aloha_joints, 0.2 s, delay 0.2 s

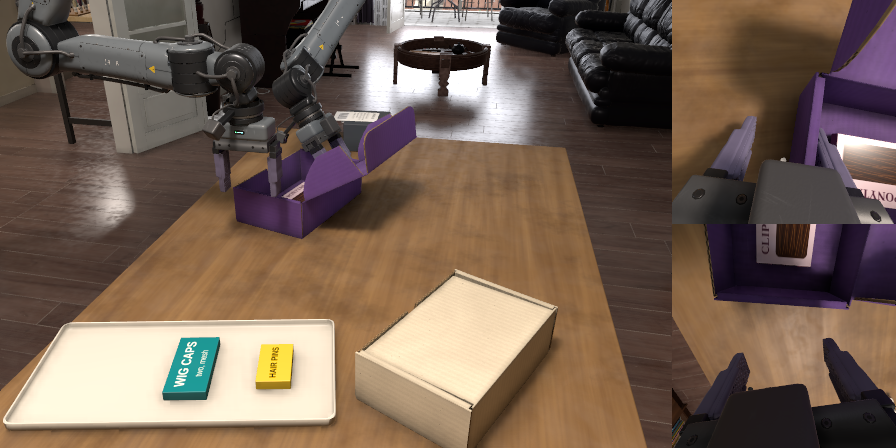R joints -23 5 -12 116 -8 -91 -83, 284 -177 116, 1 0 -100, 97 25 1, 86. L joints 41 31 -129 99 36 -66 90, 299 134 37, 58 0 -82, 1 -100 0, 62. Torso joints 645. Base. Camera 902 -964 552, -43 77 -46, 87 49 -1
[0.722, 0.546, -2.246, 1.730, 0.631, -1.154, 1.569, 0.66, -0.409, 0.092, -0.215, 2.018, -0.133, -1.592, -1.457, 0.91, 0.645, 0.000, 0.000, 0.000]

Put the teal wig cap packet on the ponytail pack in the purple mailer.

[0.722, 0.545, -2.245, 1.729, 0.631, -1.155, 1.569, 0.66, -0.323, -0.049, 0.146, 1.916, -0.257, -1.582, -1.795, 0.87, 0.645, 0.000, 0.000, 0.000]
